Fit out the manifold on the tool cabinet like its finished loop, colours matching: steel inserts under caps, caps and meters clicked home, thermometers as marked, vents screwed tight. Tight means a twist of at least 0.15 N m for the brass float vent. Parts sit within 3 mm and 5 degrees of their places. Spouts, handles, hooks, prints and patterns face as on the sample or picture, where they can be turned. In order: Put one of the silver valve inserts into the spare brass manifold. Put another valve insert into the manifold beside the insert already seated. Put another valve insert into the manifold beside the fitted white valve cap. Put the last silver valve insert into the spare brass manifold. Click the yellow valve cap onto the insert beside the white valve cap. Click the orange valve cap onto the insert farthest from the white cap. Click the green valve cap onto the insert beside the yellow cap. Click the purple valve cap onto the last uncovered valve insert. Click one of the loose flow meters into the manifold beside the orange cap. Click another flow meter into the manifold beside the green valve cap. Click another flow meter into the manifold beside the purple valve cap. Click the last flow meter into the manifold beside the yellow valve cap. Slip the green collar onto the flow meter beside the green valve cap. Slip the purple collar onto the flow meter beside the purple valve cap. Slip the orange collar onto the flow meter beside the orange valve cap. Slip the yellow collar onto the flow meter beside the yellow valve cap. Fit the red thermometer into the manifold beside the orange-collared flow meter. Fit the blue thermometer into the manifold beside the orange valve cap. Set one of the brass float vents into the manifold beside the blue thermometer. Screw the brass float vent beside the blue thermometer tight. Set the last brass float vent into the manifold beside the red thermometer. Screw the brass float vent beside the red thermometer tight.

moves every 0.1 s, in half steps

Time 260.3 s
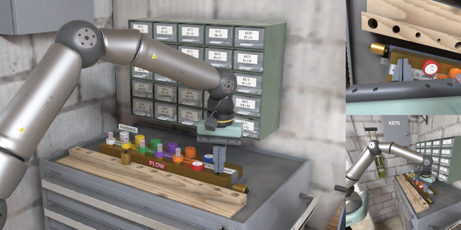C516 R529613511500600500406500534001e451526476

R498500499500522500500
hold
hold
hold
hold
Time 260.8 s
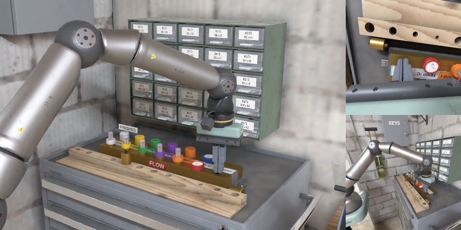C516 R529613511500600500408500538001e450526477

hold
hold
hold
hold
R500500500500500500536
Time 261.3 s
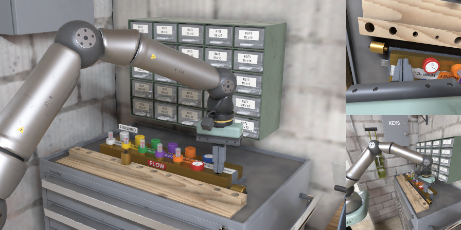C516 R529613511500600500408500538002e450526477

hold
hold
hold
R500500500500496500500
R500500500500460500500
